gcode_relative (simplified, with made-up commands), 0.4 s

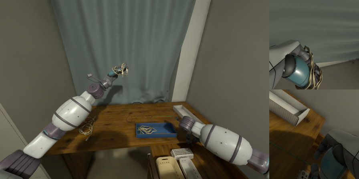R 666 -453 114, 0 0 -100, 16 -99 0, 4, tips 24 41 133, 26 76 136, 9 55 93. L 818 70 673, -3 -84 54, -100 4 0, 0, tips 22 -45 154, 30 -66 156, 6 -60 154. Base. Head 0 23. Camera 178 0 770, 92 0 -39, 0 -100 0

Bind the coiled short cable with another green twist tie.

T1 G91 G1 X-3.4 Y0.2 Z-16.8 A0.0 B0.0 C0.0 S4.5
